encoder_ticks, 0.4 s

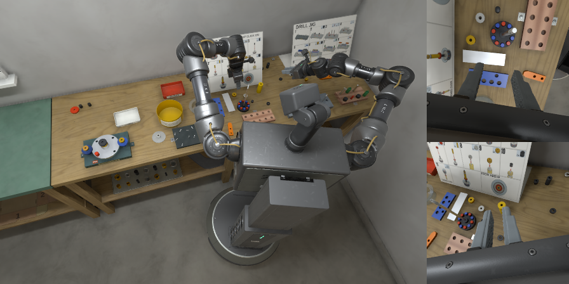R joints 104 35 -109 104 -30 -8 -71, 641 -85 271, 49 59 -64, 76 -64 0, 15. L joints 117 23 -125 97 -53 22 -91, 571 168 218, 5 -17 -98, -97 -24 -1, 45. Torso joints 745. Base. Camera -361 281 1244, 48 -1 -88, 7 -100 4
3236,2446,813,3231,1706,1960,1237,15,3379,2307,628,3147,1449,2297,1014,45,745,0,0,2048

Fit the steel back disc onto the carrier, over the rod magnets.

3235,2446,813,3230,1706,1959,1236,15,3288,2513,623,3221,1575,2182,965,58,745,0,0,2048
